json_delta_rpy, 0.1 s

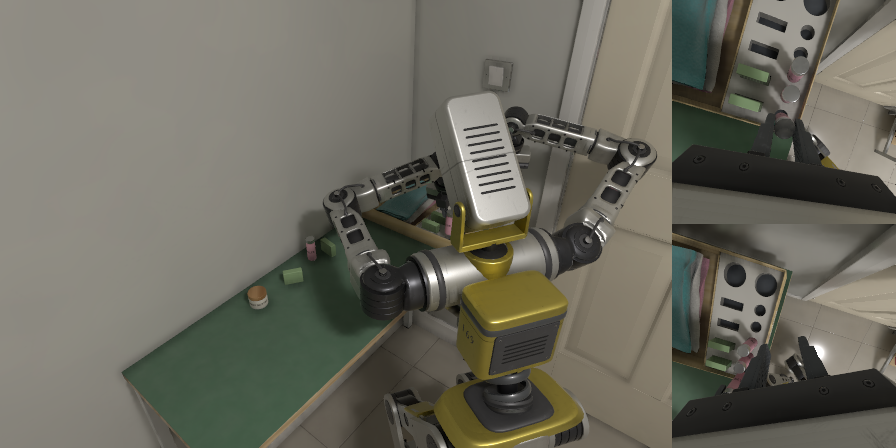R 420 -279 182, 16 -8 -98, -46 -89 0, 40. L 402 -113 123, 21 -26 -94, -79 -62 0, 25. Base. Camera -637 465 886, 81 -18 -56, -26 -96 -6

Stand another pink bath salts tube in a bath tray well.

{"left": {"position": {"x": 0.2, "y": 0.6, "z": -2.9}, "grip": 0.18}}
